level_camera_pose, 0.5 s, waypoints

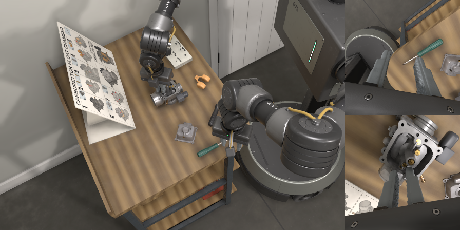R -181 1110 750, 0 100 1, 95 0 -30, 13. L 64 1031 466, 0 100 -1, -93 0 38, 38. Base. Camera 1989, -10 86 49, 99 12 0
R455778438500600501595500470013 L516758367500600499407500538038 B500500500

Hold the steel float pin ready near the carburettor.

R455771438
